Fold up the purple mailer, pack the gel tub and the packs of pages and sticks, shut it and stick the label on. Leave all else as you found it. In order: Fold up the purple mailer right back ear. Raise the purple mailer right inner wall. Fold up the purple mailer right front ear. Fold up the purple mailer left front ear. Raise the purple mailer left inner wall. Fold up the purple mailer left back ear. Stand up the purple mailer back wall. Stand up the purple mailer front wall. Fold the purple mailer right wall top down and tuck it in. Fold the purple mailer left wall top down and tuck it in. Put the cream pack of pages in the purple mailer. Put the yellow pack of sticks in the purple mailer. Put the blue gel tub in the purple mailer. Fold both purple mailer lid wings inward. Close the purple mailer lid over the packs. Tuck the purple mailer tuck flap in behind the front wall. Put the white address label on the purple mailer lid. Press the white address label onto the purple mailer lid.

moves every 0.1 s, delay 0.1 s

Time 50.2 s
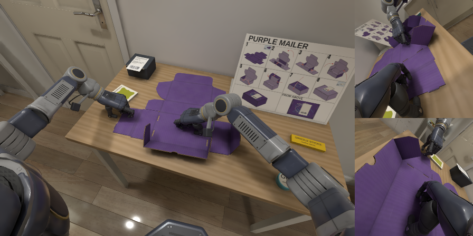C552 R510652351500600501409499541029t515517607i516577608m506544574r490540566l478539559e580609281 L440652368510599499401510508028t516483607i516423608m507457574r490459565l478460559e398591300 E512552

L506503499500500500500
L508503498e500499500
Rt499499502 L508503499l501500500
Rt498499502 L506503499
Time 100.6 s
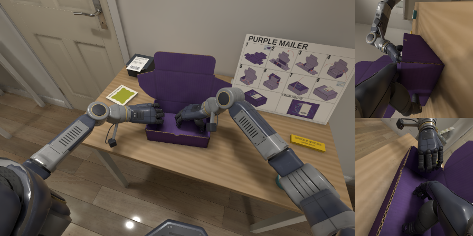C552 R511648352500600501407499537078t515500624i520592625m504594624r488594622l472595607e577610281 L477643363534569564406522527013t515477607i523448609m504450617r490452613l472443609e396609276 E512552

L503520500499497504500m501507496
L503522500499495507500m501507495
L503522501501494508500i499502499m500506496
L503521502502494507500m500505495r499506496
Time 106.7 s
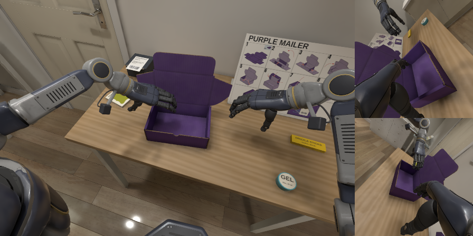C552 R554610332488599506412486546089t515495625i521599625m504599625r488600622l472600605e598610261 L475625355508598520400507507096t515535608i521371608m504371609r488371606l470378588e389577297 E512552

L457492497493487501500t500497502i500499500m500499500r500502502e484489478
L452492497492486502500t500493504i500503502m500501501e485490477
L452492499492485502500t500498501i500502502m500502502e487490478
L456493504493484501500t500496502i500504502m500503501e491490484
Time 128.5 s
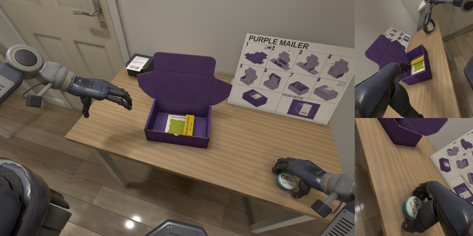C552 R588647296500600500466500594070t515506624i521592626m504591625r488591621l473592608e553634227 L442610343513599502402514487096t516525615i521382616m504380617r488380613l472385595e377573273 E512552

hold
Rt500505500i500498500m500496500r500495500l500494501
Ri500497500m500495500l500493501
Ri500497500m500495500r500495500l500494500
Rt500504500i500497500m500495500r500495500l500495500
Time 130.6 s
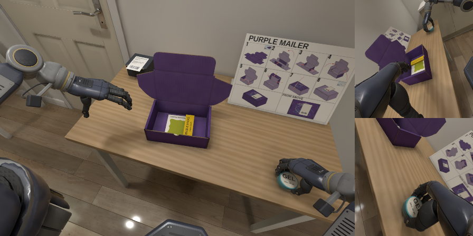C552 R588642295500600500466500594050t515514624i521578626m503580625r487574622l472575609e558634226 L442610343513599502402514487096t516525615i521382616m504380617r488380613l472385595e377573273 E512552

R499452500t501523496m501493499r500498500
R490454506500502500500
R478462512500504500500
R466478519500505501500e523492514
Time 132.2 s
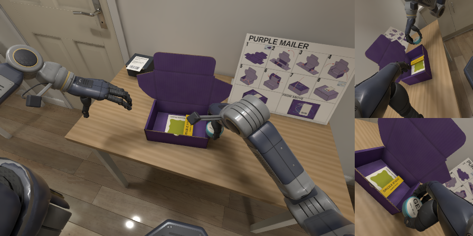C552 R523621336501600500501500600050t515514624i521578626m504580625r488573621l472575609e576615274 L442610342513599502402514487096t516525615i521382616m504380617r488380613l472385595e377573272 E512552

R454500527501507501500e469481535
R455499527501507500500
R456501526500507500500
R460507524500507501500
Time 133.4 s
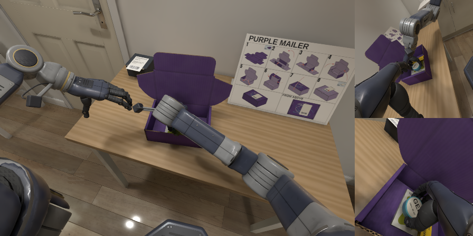C552 R493643355500600500517500598050t515514624i521578626m504580625r487573622l472575609e554609287 L442610342513599502402514487096t516525615i521382616m504380617r488380613l472385595e377573272 E512552

hold
hold
Rt501517498i500490499m500494499
R501498499t500506500i500497500m500498500r500499500
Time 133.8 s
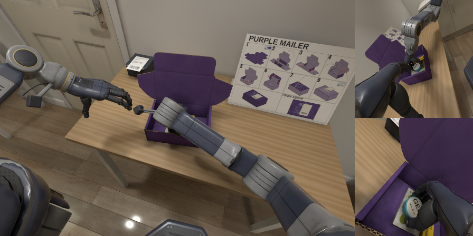C552 R493644354500600500517500599050t515514624i521578626m504580625r487573622l472575609e554610286 L442610342513599502402514487096t516525615i521382616m504380617r488380613l472385595e377573272 E512552

R501492499t500499500i500501500m500501500r500501500l500501500
R501486499t500498500i500502500m500502500r500503500l500503500
R500485499t500497500i500503500m500504500r500504500l500504500
R500487499t500496500i500504500m500504500r500505500l500505500
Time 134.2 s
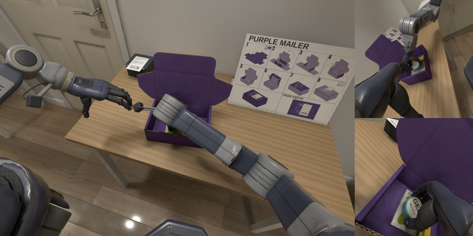C552 R494639354500600500517500599055t515511625i521580626m504582626r487576622l472577609e554609287 L442610342513599502402514487096t516525615i521382616m504380617r488380613l472385595e377573272 E512552

R501491499t500490500i500512500m500511500r500515500l501514499
Rt500489500i500513500m500511500r500517500l501515498
R501499499
hold
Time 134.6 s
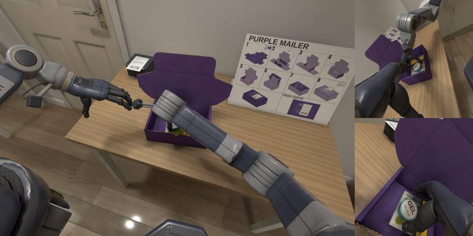C552 R494637354500600500517500599077t515501625i521593626m504593626r487592622l473592608e554608288 L442610342513599502402514487096t516525615i521382616m504380617r488380613l472385595e377573272 E512552

R500497499t500503500i500498500m500496500r500496500l499493502 L502500499t499498502i500503503m500504503r500504503l500504503
R500484499t500511500i500490500m500489500r500488500l499483502 L507502499504501501500t499489507i500511508m500512508r500512508l500511508
R501469499m500488500r500488500 L513505499507503502500t500488507i500513508m500512508r500512507l500511508
R505457497501500500500t500510500i500491500m500488500r500488500l500490500e501483513 L517507499509503502500i500515506m500513504r500513505l500512507
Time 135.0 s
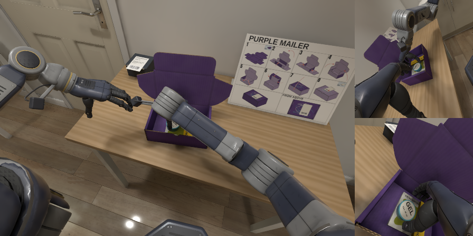C552 R493633354500600500517500598066t515506625i521588626m504587626r487586622l472580610e554607289 L444611343513599506402513489096t515519620i521388621m504388623r488388619l473395602e377574272 E512552

R510451494503498500500t500509500i500490500m500488500r500489500e506483513 L520508500510504502500t500488503i500514503m500514501r500513501l500509505
R520452489506496500500t500509500i500490500m500494500r500495500e516491506 L521509500511504502500t500487502i500512501m500512500r500512500l500509504
R529457485509494499500t500508499i500495499m500495499r500496500e524498499 L522510500511504502500t500491501i500508499m500513500r500512500l500509503
R533460483510493499500t500503500i500495500e528500495 L523510500512504502500t500498500i500508499m500512500r500513500l500509502
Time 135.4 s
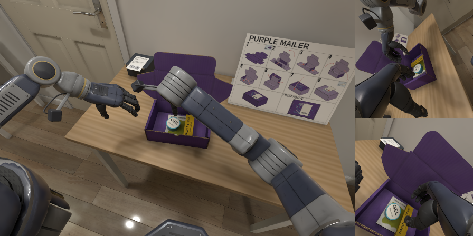C552 R500612352500600507513493599043t515517625i521576626m504575626r487575622l472575610e557602293 L452615343510598520401511496083t515503624i521407626m504404625r488404621l473407608e378577273 E512552

R534461482510493500500i500497500m500499500e529500494 L523511500512505502500t500492500i500510500m500512500r500513500l500514501
R533460484510493500500t501507499i499494499m500498500 L522512500512505503500t500488500i500512500m500512500r500512500l500512500
R530458488510493499500t500504499i500498499m500499500 L522511501512504503500t500489500i500512500m500512500r500512500l500504500
R521456501510493499500t500501500i500501500 L523512500512504502500t500489500i500510500m500505500r500505500l500503500e505508506
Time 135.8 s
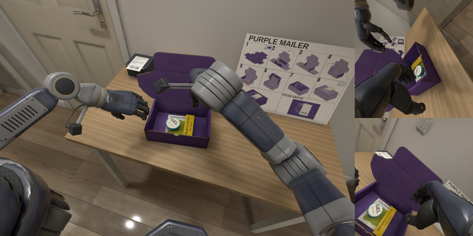C552 R513594345499597523502477597033t515523624i521570625m504572625r487573622l472575610e569602290 L461620345509593536400507505058t515493625i521420626m504421625r488421621l473423609e379581274 E512552

R510456515508494499500 L522513500510505502500t500489500i500505500m500505500r500505500e505507508
R499459527506496500500 L515516503t500489500i500503500e506506511
R491464534505497500500 L508520505499502502500t500497500i500504500m500504500e507506513
R488470538504498500500 L505520506496501502500t500498500i500501500m500501500e507507513
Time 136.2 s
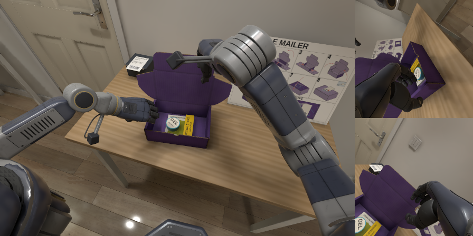C552 R516576354498594534495466594035t515522624i521572625m504572625r487573622l472575610e573593295 L469627346508589545401504511038t515481625i521428626m504427625r488427621l472425609e381584277 E512552

R488476538503498500500 L504518505495500501500t500495499i500502499m500501500e507505513
R491489531 L502516504495500501500t500498500i500498500m500499500
R494501522 L502513503496500501500
R497505511502500501500 L501508501497500500500
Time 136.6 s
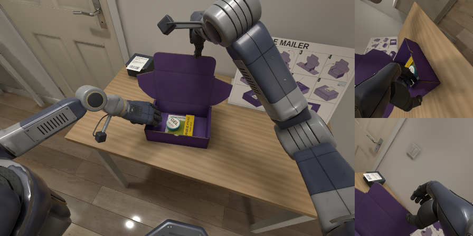C552 R511569369497593536492464593035t515522624i521572625m504572625r487573622l472575610e568583300 L470635349507592538401502511035t515478624i521429625m504428625r488427621l472425609e384586282 E512552

L501502500499500500500
R501500499501500500500
hold
R501501498t500504500i500496500m500496500r500495500l500497500 Lt500495500i500505500m500504500r500504500l500503500
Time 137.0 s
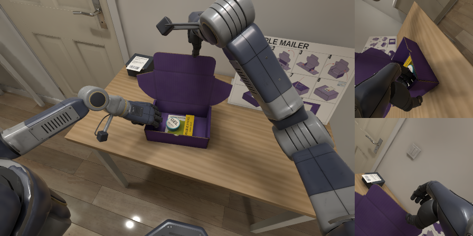C552 R511570372497593537492463592035t515522624i521572625m504572625r487573622l472575610e567584300 L470637349507593537401503511037t515479625i521428626m504427625r488427621l473425609e385587284 E512552

R501509498t500505500i500495500l500496500 Li500506500m500505500r500505500l500504500
R501517498t500505500i500495500m500495500r500495500l500495500 L501499498t500495500m500505500r500505500l500504500
R501521498t500505499m500499500 Lt500497500m500501500l500504500
R501520498t500501500m500499500 Lt501491498i500505499m500502499
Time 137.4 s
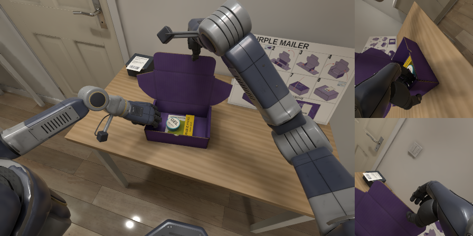C552 R511575371497593537492463592025t515527624i521567625m504567625r487567622l472570610e568587299 L471637349507593537401503511026t515474625i521433626m504432625r488433621l472429609e385587284 E512552

R500518498t500505499i500497499m500499500e505511494 Lt500499500i500501500m500501500
R500515498t500499500i500499500 Li500499500
R501509498i500501500
hold
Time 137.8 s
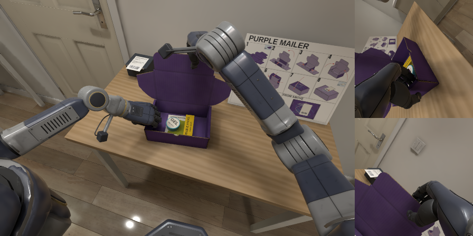C552 R511582371497593537492463592021t515529624i521565625m504566625r487567622l472569610e569592296 L470637349507593537401503511023t515472624i521434625m504433625r488433621l472431609e385587283 E512552

Ri500501500
hold
Rt500503500i500497500m500496500r500495500l500495500 Lt500496500i500504500m500504500r500504500l500505500
Ri500496500r500494500l500494500 Lt500495500i500505500m500505500
Rt500504500i500496500m500495500r500494500l501494500 Lt500495500i500505500m500505500r500505500l500506500
Rt500503500i500496500m500495500r500494500l501494500 Lt500495500i500505500m500505500r500505500l500506500
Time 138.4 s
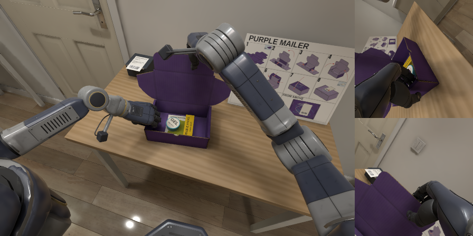C552 R511583371497593537492463592019t515530624i521564625m504563625r487563622l472565610e569592296 L470637349507593537401503511017t515469625i521437625m504437625r488436621l472435609e385587284 E512552

Rt500503500i500496500m500495500r500494500l500494500 Lt500495500i500505500m500505500r500505500l500506500
Rt500503500i500495500m500495500r500494500l500494500 Lt500495500i500505500m500505500r500505500l500506500
Rt500503500i500495500m500495500r500494500l500494500 Lt500499500i500506500m500501500r500499500l500506500
Rt500503500i500495500m500495500 Lt500497499i500502499m500501499r500501499
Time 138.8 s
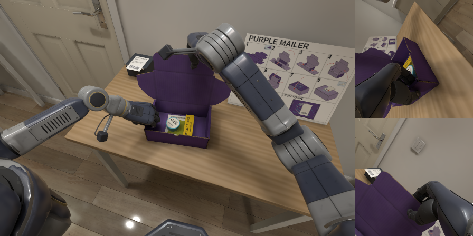C552 R511582371497593537492463592009t515534624i521558625m504556625r487554622l472557610e569592296 L471637349507593537401503511008t515465625i521443626m504442626r488441622l472443610e385587284 E512552

Rt500504500i500495500m500495500 Lt500491497i500503498m500502499r500502499
Rt500504500i500494500 Lt501485495i500506497m500504498r500502499
Rt499500500i500498499m500499500r500498500l500498500 Lt501485494i500507497m500505498
Rt500505498i499496498m500500499r500497500l500496500 Lt501486495
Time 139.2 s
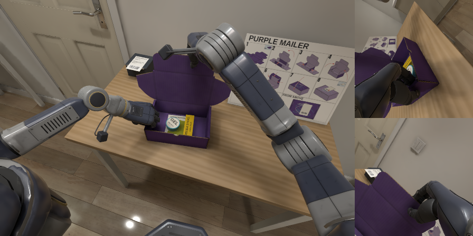C552 R511582371497593537492463592002t515536625i521555627m504551625r487551622l472553610e569592296 L470637349507593537401503511006t515463624i521443625m504442625r488441621l472446610e385587284 E512552

Rt501512496i499494497m500498499
Rt502514495i499493497m500498498 Li499507498m501505498
R501499498501500500500
R501499496505500501500t501512496i500491497m501497499r500499500 L500500499
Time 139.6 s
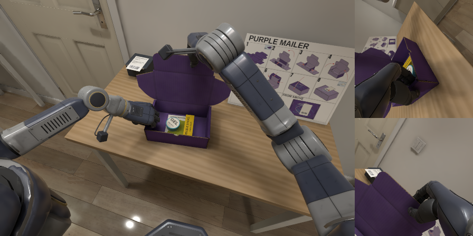C552 R511583371497593537492463592000t515538624i521554625m504551625r487548622l472550610e569592296 L470637349507593537401503511005t515463624i521443625m504442625r488441621l472447610e385587283 E512552

R501499493510500501500 L500502499
R500501490514500501500
R500502488517500502500
R500503488518499502500
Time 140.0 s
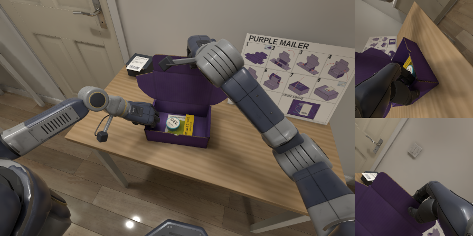C552 R510583369496585552493448585000t516538624i522554626m505550625r487548622l472549610e572601290 L470637349507593537401503511005t515463624i521443625m504442625r488441621l472447610e385588283 E512552

R500503488518499502500
R500504488518500502500
R500506488518500502500e505527470
R500507489519500502500
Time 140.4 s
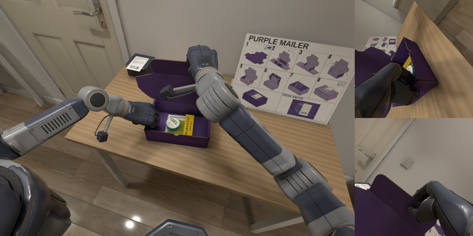C552 R510584365494571570494430571000t516538624i522555626m505550625r487548622l472549610e573610282 L470637349507593537401503511005t515463624i521443625m504442625r488441621l472447610e385588284 E512552

R501509489519500502500
R501510489518500502500
R501512489518500502500i498490496r501497498l501499499
R501515490519500503500e490522458
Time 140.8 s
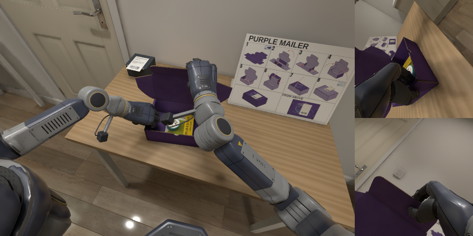C552 R509586360493546588496411546000t515538624i522555626m505550625r487548622l472550610e572625262 L471637349507593537401503511005t515463624i521443625m504442625r488441621l472447610e385588284 E512552

R501519491518500503500 Lt503487495l501500500
R501523494515500502500
R500526497512500502500t501510497m500495498
R500525500507500502500
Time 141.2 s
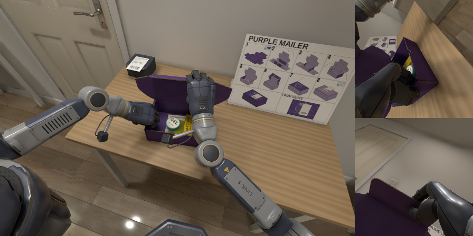C552 R509591357492525597497403524000t515539623i521553625m505552625r487550622l473551609e569630251 L471637350507593537401503511005t515463624i521443625m504442625r488441621l472446610e386588284 E512552

R501521502503500501500i500494498m500495497l499499500
R501514503
Rt502513495i500496498
hold
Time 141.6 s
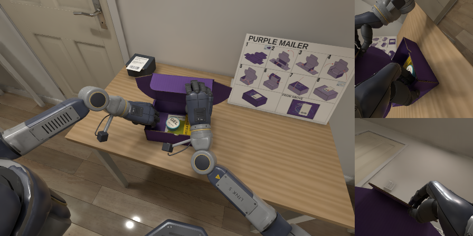C552 R508597356492516598497401516000t515537624i521552625m504553625r487552623l472549609e570630250 L470637350507593537401503511005t515463624i521443625m504442625r488441621l472447610e385588284 E512552

R501506502
Rt502509497i499497499m500495498r501496498
R499510500495499501500t501503499i500499500m500498499r500499499
R497515498491499501500t500499500i500501500m500501500r500501500l500501500
R496517497489499500500t500498500i500501499m500501499r500501500l500502500
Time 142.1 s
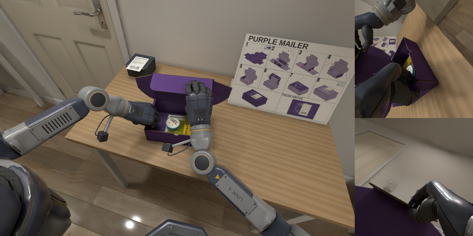C552 R508598356492519598497402518003t515536624i521554626m504556626r486555623l472549609e568631247 L470637350507593537401503511005t515463624i521444625m504442625r488441621l472447609e385588284 E512552

R495518498487499500500t500498500i500501499m501500499r501500499l500503500
R496518500485500500500t500498500i500502500m501498498r501500499l500505500
R497519502483499500500t501492499i500512499m501508498r502505496l500519500
R499519503483499500500t501492499i500512500m500506497r501507495l500517500
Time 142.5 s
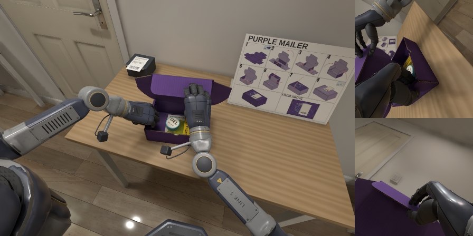C552 R507605355493536593496407536015t514530625i521558625m505563627r486562624l472554609e564632244 L470637350507593537401503511005t515463624i521444625m504442625r488441621l472447609e385588284 E512552

R501513502487500499500t500495500m499508498r501509497l500511500
R500504496491500499500t500500501m499503498r502506498l501504500
R499495491495500500500t500502500r501500500 Lt502487496i500507497l499500500
R499492490497500500500m500498499r500498501
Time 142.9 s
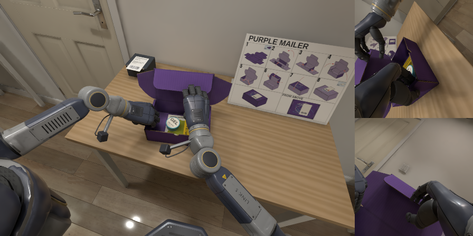C552 R507609354493550586495413550032t515524625i521569625m504573624r488571620l472569610e564632244 L470637349507593537401503511005t515463624i521444625m504442625r488441621l472447609e385588284 E512552

R500494493498500500500m500497500r499497501
R500498496m500497501r500497501
Rr500497501
R501500499m500498501r500496500
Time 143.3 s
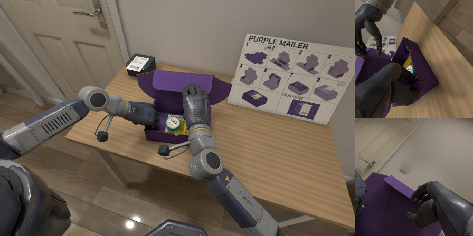C552 R506607351493553585495415552029t515526624i521569625m504570624r487571622l473570610e564632243 L470637349507593537401503511005t515463624i521444625m504442625r488441621l471447609e385588284 E512552

hold
R502499498499500500500t500494500i500505500m500505500r500502499l499506500
R511496489494501500500i500506500m500507500r500504499
R521492479490501500500m500507500r500505500
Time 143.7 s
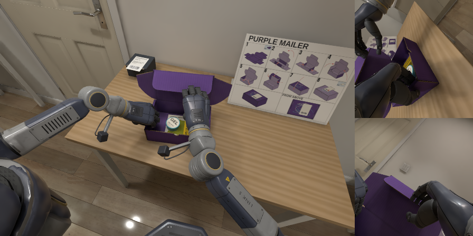C552 R506607351493553584495415553030t515524624i521570625m504569625r487570622l473572610e564633243 L471637349507593537401503511005t515463624i521444625m504442625r488441621l471447609e385588284 E512552

R530489475486501501500m500503500r500503500
R535488478483501503500m500500501l500501500
R536492486482501506500m500499500e520495515
R535495495482500508500m500499500r500499500e529491526
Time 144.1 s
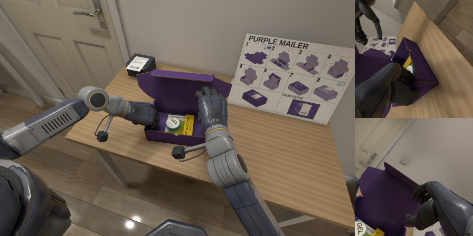C552 R520603341492571570499430571040t515520624i521575625m504575626r487576622l472577610e565633238 L470637349507593537401503511005t515463624i521444625m504442625r488441621l471447609e385588284 E512552

R535496499483500508500r500499500e532488530
R534496500483501509500e532485529
R535497501483502509500
R535497502483501509500
